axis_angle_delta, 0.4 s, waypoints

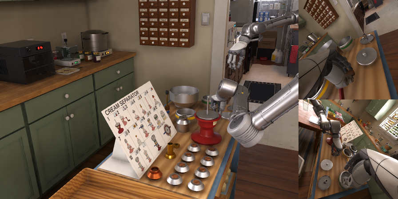R 482 -379 278, 0 0 -100, 57 82 0, 22, tips 15 31 134, 26 70 136, 7 70 135, -11 43 71. L 523 -142 62, 5 -5 -100, -53 85 -7, 15, tips 16 -35 134, 27 -66 135, 6 -67 135, -11 -45 61. Base. Camera 267 1254 679, 41 -84 -35, -90 -43 -2

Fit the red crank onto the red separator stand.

right position: 0.0 0.0 0.0; rotation: -0.09 0.37 -0.92 0.2; thumb: 0.0 0.0 0.0; index: 0.0 0.0 0.0; middle: 0.0 0.0 0.0; ring: 0.0 0.0 0.0
left position: 2.8 2.1 3.8; rotation: -0.25 -0.34 0.90 26.2; gripper: 0.0; thumb: 0.4 -3.7 -1.7; index: -0.5 2.0 -0.8; middle: -0.1 1.7 -0.9; ring: 0.0 -0.1 -0.1
base: 0.0 0.0 0.0
